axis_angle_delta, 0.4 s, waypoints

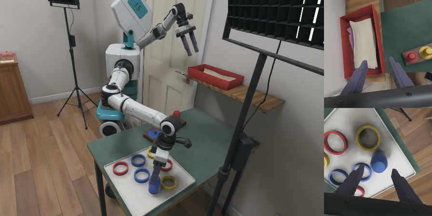R 203 -735 103, -17 5 -98, -27 -96 0, 72. L 477 -128 490, 44 -19 -88, -80 -54 -28, 55. Base. Camera 120 -1281 723, 14 87 -48, 99 -12 8

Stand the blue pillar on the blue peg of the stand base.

right position: 0.1 -0.1 -6.6; rotation: -0.63 0.17 0.76 0.7
left position: 0.0 0.0 0.0
base: 0.0 0.0 0.0
